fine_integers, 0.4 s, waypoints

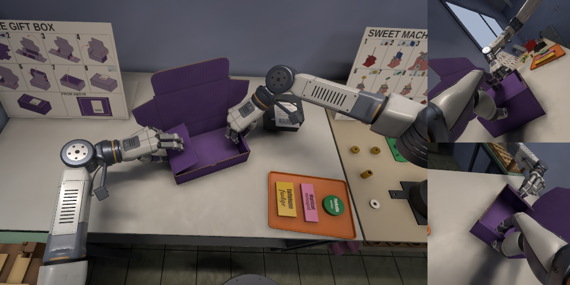R 621 -83 51, 1 0 -100, -11 99 0, 3, tips 17 37 124, 25 55 125, 9 54 124, -10 43 56, -22 42 51. L 612 129 85, 3 -65 -76, -3 76 -65, 49, tips 15 -14 125, 24 -78 125, 7 -78 125, -10 -40 66, -22 -39 60. Camera 314 118 631, 47 -18 -87, -31 -95 3
62066,-8340,5095,-1711,31271,58,305,1718,3657,12398,2473,5502,12507,892,5422,12406,-1033,4305,5617,-2217,4169,5068,61222,12879,8496,-573,29300,-10769,4893,1529,-1420,12460,2359,-7832,12526,664,-7793,12515,-990,-4031,6576,-2169,-3866,6001

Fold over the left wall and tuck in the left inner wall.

61928,-8587,3795,-1750,31352,-30,0,2004,7185,10640,1994,3788,11731,531,4025,11645,-1065,4249,5598,-2184,4168,5059,61588,12514,7328,-603,30058,-8601,3563,1534,-1537,12412,2358,-6489,12528,662,-6594,12515,-992,-4034,6534,-2153,-3868,6006
